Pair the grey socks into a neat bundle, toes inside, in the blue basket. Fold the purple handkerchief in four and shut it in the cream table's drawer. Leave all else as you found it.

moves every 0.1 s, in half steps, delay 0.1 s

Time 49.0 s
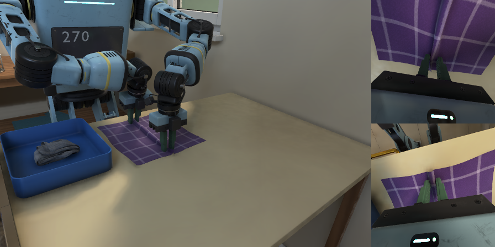C526 R455614482485597519580500560015e402549425 L491615433500600499580500560014e515534502

R498518496500502500492 L502510501502500501493
R497516498500500500495 L502510501502500501495
R497516498500500500495
R498516499502500501495
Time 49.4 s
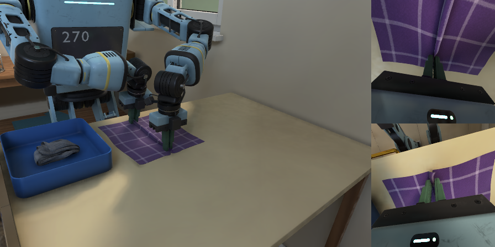C526 R455614482486597519580500560010e402549425 L491615433500600499580501560004e515534502

hold
hold
R493500495 L497494500e499488494
R487482494 L490476497
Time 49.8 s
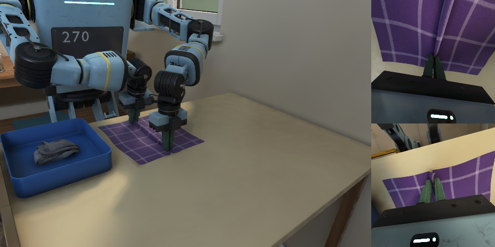C526 R455614482486597520580500560010e402549425 L491615433500600500580500560004e515534502

R483454493 L484454491500500500495
R477436494 L479440492
R471434492e487462474 L471438492
R465438490 L466442488
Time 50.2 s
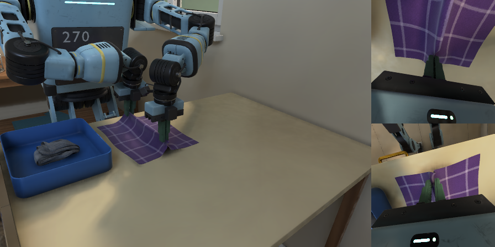C526 R450602480486597520580499560010e398543419 L486602431500600499580500560002e515527500

R454442485 L454446485
R442446481 L442448481
R433448480 L433448477501502498500
R429450479 L430448477e461470462
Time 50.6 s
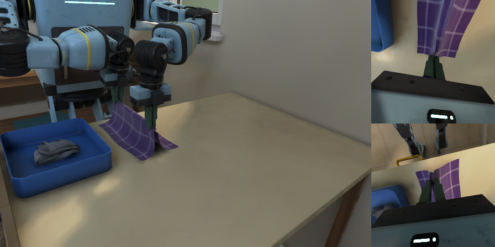C526 R440591476486597520580499560010e392538414 L476592428500600500580500560002e512523496

R427450478 L429450476e458470463
R430452477 L430450477e457474467
R441460483500502503500 L441458480e460480474
R456470489 L456472486
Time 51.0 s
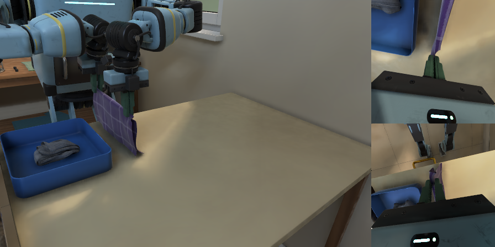C526 R423579471486597520581499559010e377531405 L459580422500600500580500559002e500516487

R484492498 L487494498
R510516510 L512514511499500502500
R531528522499498502500 L529528521498500503500
R540528526 L540530526498500503500
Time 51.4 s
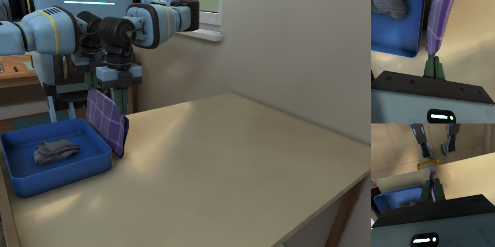C526 R423580472485597520581500559010e376531405 L459580423500600500580500559002e500516487

R542524530499500502500 L544526531497500505500
R544524531498500503500 L544522531495500507500
R544526531497498505500 L544526531493500510500e552512547
R542532530497498505500 L541532532492500511500
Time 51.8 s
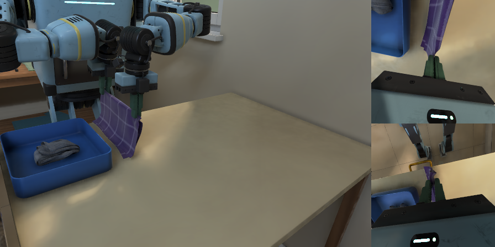C526 R432585478483597518580503560010e388535410 L468586430495600496580506559002e510520495

R541538529495498504500 L540540531490500515500
R538544527494498505500 L538544527488500516500
R538546527495498507500 L538546527490500517500
R538546527495498507500 L538546527487500518500
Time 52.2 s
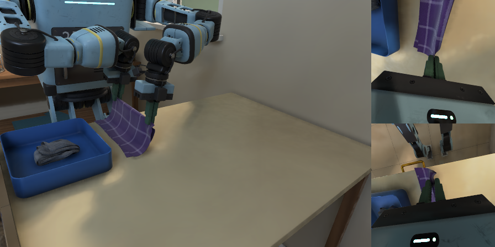C526 R442596486477596514578510561010e402540421 L478596437483598488579521558002e523527510

R538546527494498505500 L536546525487500518500
R536546525494498505500e542512545 L535546527488500516500
R537544524495498507500e540510548 L534544524488500516500
R536542525495498507500 L534542524488500516500
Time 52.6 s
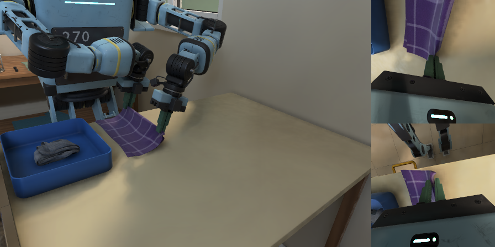C526 R449604491472596510577516562010e409543429 L485605442472594480576534556002e528533521

R534536524 L534536524491500513500
R531530522497500500500 L531532525494500508500
R524520517 L526520519
R520512514 L518512513
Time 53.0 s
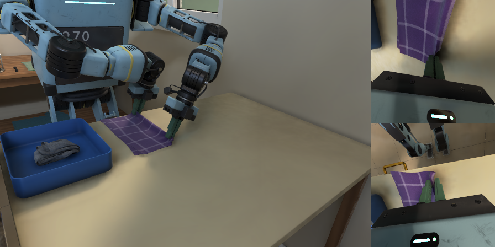C526 R456612496469595507576520562010e416546439 L492612448465590474573544553002e530539532

R513506506500500500500 L510506507500500500500
R503502502
hold
hold
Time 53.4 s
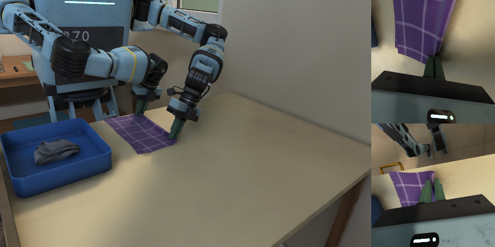C526 R458613498469595507576520562010e418546443 L494613449465590474572544553002e531540534

R500498500500500500520 L500498500500500500528
R500494500 L500496500
L500496500
R502496501500500500506 L503494502501500498511e504488498
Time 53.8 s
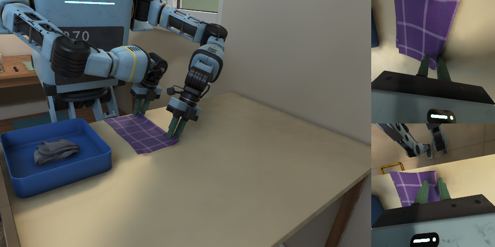C526 R458612498469595507576520562030e418546443 L494612449465590474572544553026e531539534

R507480505501500498500 L513470509507500493500
R511456508503502495500 L518438513510500485500
R515436510505502493500 L524422512513500482500
R514428508505502493500 L529424511514500480500
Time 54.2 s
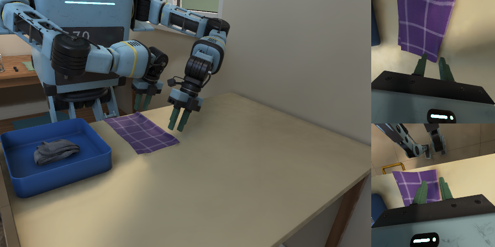C526 R460605499472596509577517562030e419544442 L497603451472593479575536555031e533533534

R502430494503502490503e495462472 L548426502516500477500
R484438474501502488500 L566432493521500473500
R461452448496500488500 L578436484524500470500
R442466427495500487500 L579444482521500471500e488450455
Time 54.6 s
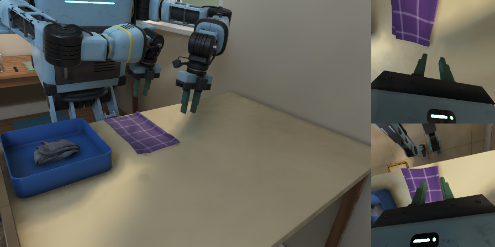C526 R459591495480597510579510561033e417537435 L509587451489599492580514559031e534522530

R433472418493500485500 L553464488513500482500
R433476415492500487500
R434478416492500487500 L503498500501500498500
R436480420492500487500
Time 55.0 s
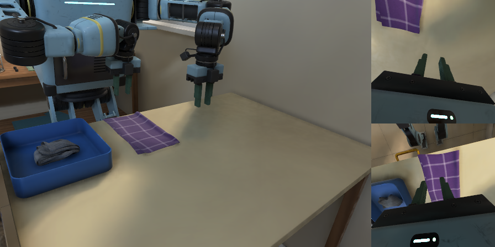C526 R445585477491600505580504560033e401533418 L518581449500600500580500560031e532515524

R444482431494498488500
R458486445494498491500
R476492471498500496500
hold
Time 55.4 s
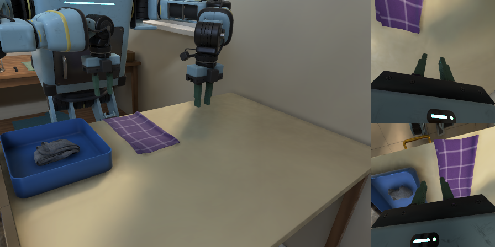C526 R434581463500600500579500561033e383529406 L517581449500600500580500560031e532515524

hold
hold
B499500500
B493499500
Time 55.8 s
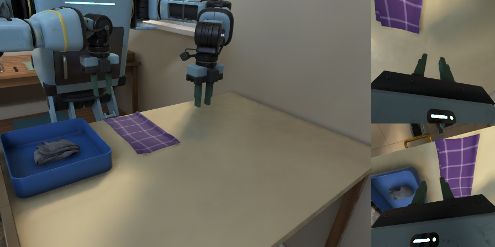C526 R434581463500600501580500561033e381529406 L518581449500600500580500560031e532515524

L499500502 B481497500
B467495500
R494498505498500499500 B456494500
B447493500
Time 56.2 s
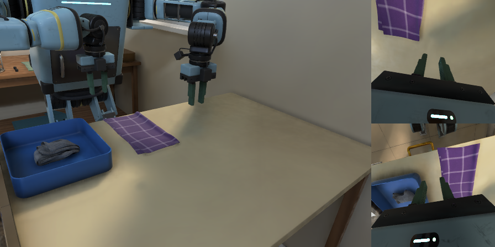C526 R427581470500600501580500561033e376529411 L511581456500600500580500560031e526515529

B442492500
B440491500
B442491500
B447492500
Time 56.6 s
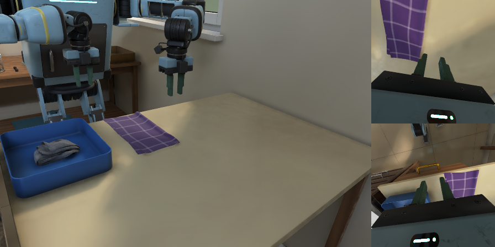C526 R408581489500600500580500561033e358529429 L492581475500600500580500560031e509515548

B455494500
B465495500
B477497500
B490499500
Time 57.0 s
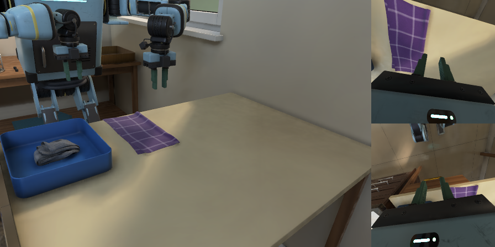C526 R394581503500600500580500561033e342529446 L478581490500600500580500560031e493515564

hold
hold
hold
hold
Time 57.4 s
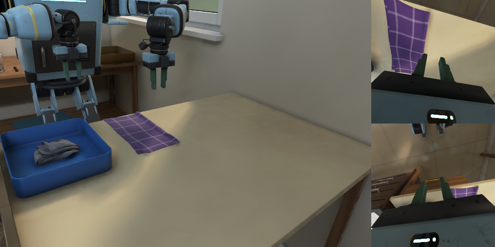C526 R395581503500600500580500560033e342529446 L479581489500600500580500560031e493515564

hold
hold
hold
hold
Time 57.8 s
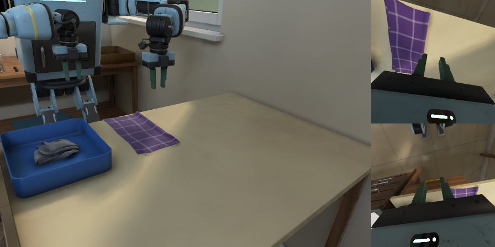C526 R395581503500600500580500561033e342529446 L479581489500600500580500560031e493515564

hold
R504514488496516495500
R507530476494536488503
R512544466490552483500
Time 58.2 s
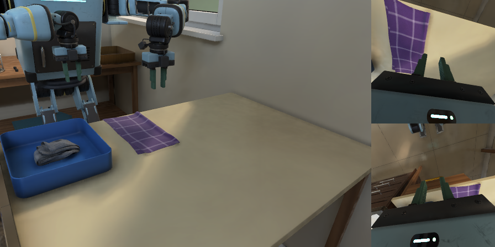C526 R396584500504600497587498550033e340531446 L479581490500600500580500560031e493515564

R515552459488560479506
R514556456487564476500
R512556459489566475500
R510560465491566474500
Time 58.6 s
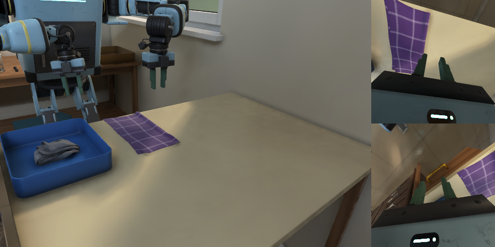C526 R398595492515598485598486511039e335537446 L478581489500600500580500560031e493515564

R508564471492564473503
R507566480494562471500
R504568488494562467500
R502570494497562463500
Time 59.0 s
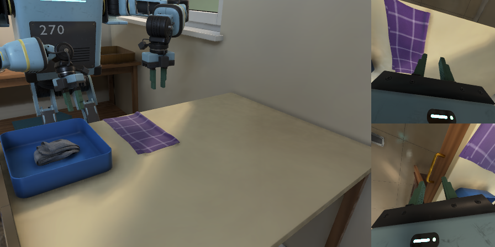C526 R400609487525592471587465465042e330550450 L479581489500600500580500560031e493515564

R501570498497558463500
R500560500498550469500
R500546500497538476503e490542532
R500526500499520487500
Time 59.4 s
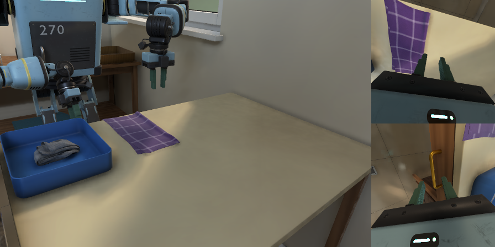C526 R400624486533583456552445435045e324567460 L478581489500600500580500560031e493515564

R500510500501506496500
R500500500
hold
hold
hold
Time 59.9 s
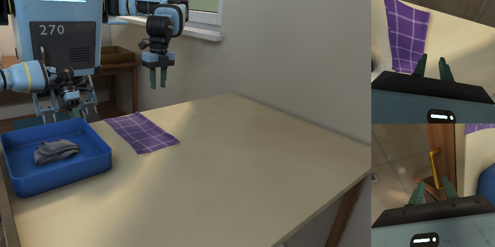C526 R400625486533583455549444433045e323568461 L478581489500600500580500560031e493515564

R512520486500500500497
R524540473500500500495
R524544470
R520542475
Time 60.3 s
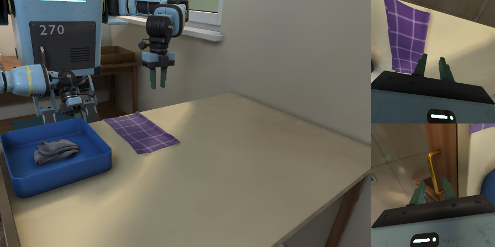C526 R403632482533583455549444433040e324569462 L479581489500600500580500560031e493515564

R516540477
R515536479
R510522485
R506510495500500500460
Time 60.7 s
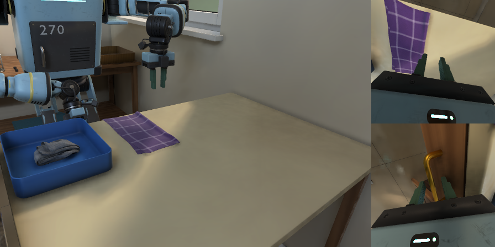C526 R406639478533583455549444433040e325570463 L478581489500600500580500560031e493515564

R505510493
R506512492
hold
hold
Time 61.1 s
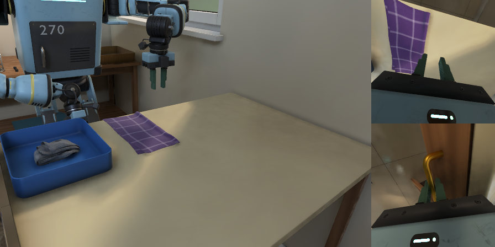C526 R407641477533583455549444433012e326571464 L479581489500600500580500560031e493515564

hold
hold
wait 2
R493498510503500500500
R484498523506500502500e495498497
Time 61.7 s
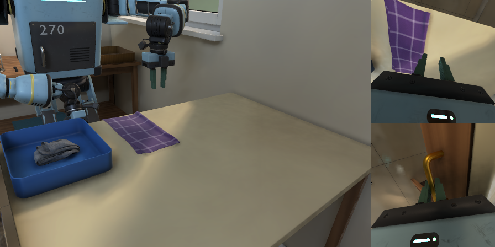C526 R407641477533583455549444433012e326571464 L479581489500600500580500560031e493515564

R468500546511500508500
R455500564515500510500
R444500578518500513500
R437502585521500515500e482514512
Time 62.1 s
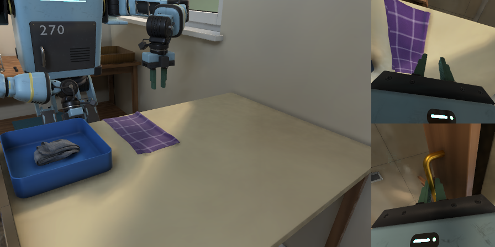C526 R400641487528588462553453429012e324571464 L479581489500600500580500560031e493515564

R436502587523502516500e482514512
R436502587523502516500e482516514
R437502588521500515500e482518519
R437502588522500513500e481520521
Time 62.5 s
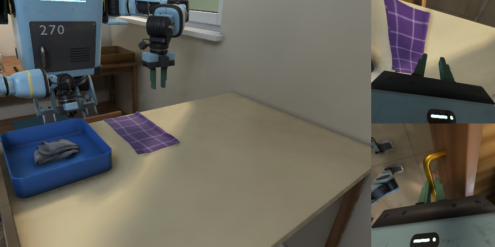C526 R386641506517596476557471423012e320575467 L479581489500600500580500560031e493515564

R437502588522500513500e481520523
R439502586521502515500e483522524
R443502580521502515500
R450502570518500513500
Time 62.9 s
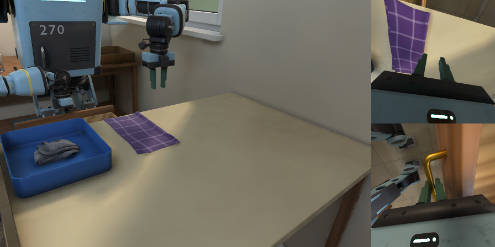C526 R372641524506599491559489420012e317579472 L479581489500600500580500560031e493515564

R464502551513500509500
R477502533508502506500
R490502515
hold
